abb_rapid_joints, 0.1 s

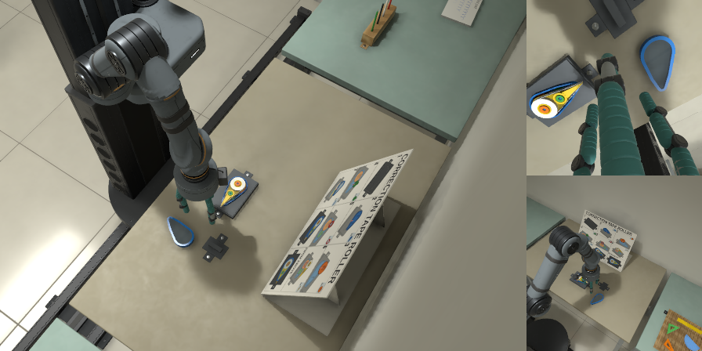R joints 74 -62 33 124 -5 26 -29, 407 -214 69, 1 1 -100, 14 -99 -1, 71. Torso joints 768. Camera 826 -633 1308, -24 41 -88, 84 54 3
MoveAbsJ [74.2,-61.8,33.3,124.0,-4.9,26.1,-28.6], vmax, fine, tool0;
g_MoveTo 71.1;
Set_torso [767.6];

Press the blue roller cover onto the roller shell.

MoveAbsJ [77.0,-56.5,35.8,120.5,-6.6,27.7,-38.9], vmax, fine, tool0;
